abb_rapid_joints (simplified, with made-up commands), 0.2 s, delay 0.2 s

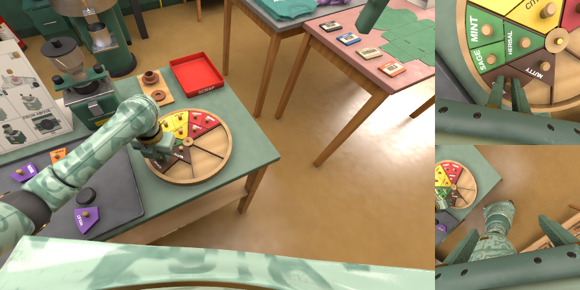R joints 134 46 -92 110 -103 132 -160, 362 -197 1285, 0 0 -100, 0 -100 0, 110. L joints 28 30 -39 106 85 -129 -97, 405 199 842, 0 -1 -100, -12 -99 1, 15. Torso joints 375. Base. Camera 122 5 1397, 53 4 -85, 8 -100 0
T_ROB_R: MoveAbsJ [134.3,45.6,-91.7,110.0,-102.8,132.0,-159.8], v10, fine, tool0;
T_ROB_R: g_MoveTo 110.0;
T_ROB_L: MoveAbsJ [27.9,29.7,-38.6,105.8,85.1,-129.5,-97.4], v10, fine, tool0;
T_ROB_L: g_MoveTo 15.4;
Set_torso [375.0];
Set_base [0.0,0.0,0.0];

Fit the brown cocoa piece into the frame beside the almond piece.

T_ROB_L: MoveAbsJ [28.8,30.1,-39.2,106.7,87.0,-131.2,-95.2], v40, fine, tool0;
T_ROB_L: g_MoveTo 24.9;
Set_base [-0.1,0.0,0.0];
